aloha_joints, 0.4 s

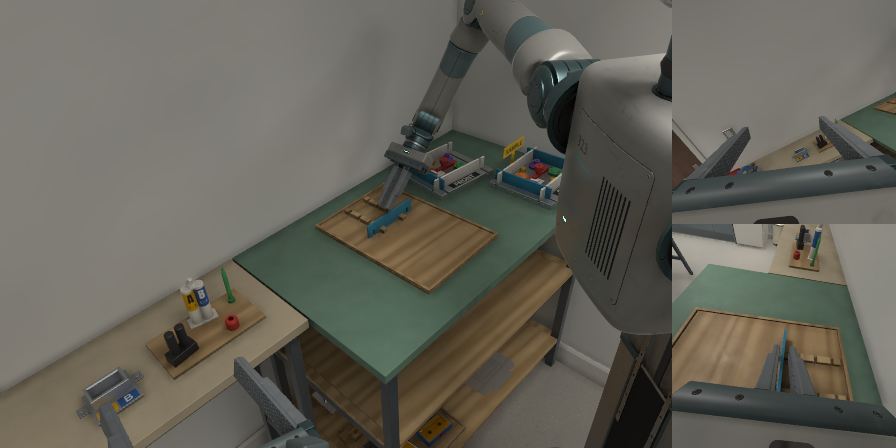R joints 4 99 -73 90 -155 -39 34, 341 -637 87, 54 46 -71, 64 -77 0, 17. L joints 29 36 2 114 -90 62 -44, 652 224 469, 57 -82 -7, -79 -53 -30, 128. Torso joints 882. Base. Camera 473 556 901, 1 -81 -59, -99 6 -9
[0.509, 0.621, 0.039, 1.997, -1.569, 1.075, -0.761, 1.00, 0.078, 1.731, -1.276, 1.564, -2.700, -0.689, 0.597, 0.13, 0.882, 0.000, 0.000, 0.000]

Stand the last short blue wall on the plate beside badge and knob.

[0.509, 0.621, 0.040, 1.997, -1.568, 1.075, -0.761, 1.00, 0.072, 1.709, -1.273, 1.546, -2.698, -0.684, 0.588, 0.13, 0.882, 0.000, 0.000, 0.000]
